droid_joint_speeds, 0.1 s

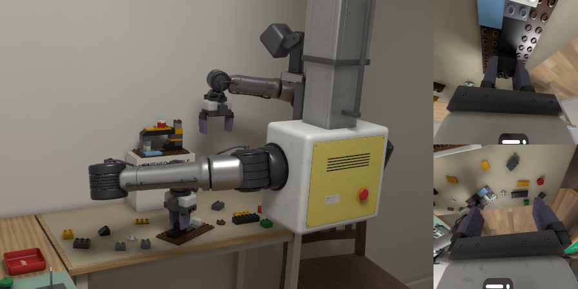R joints 109 8 -90 78 -72 96 -109, 528 37 311, 0 0 -100, 0 -100 0, 94. L joints 76 62 -93 131 75 -82 3, 373 255 45, 0 -1 -100, -92 -39 0, 30. Torso joints 421. Base. Camera -1098 1057 734, 82 -52 -24, -52 -85 5

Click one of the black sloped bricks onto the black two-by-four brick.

[0.00, 0.00, 0.00, 0.00, 0.00, 0.00, 0.00, 0.00, 0.00, 0.00, 0.00, 0.00, 0.00, 0.00, 0.00, 0.54, 0.000, 0.000, 0.000, 0.00]
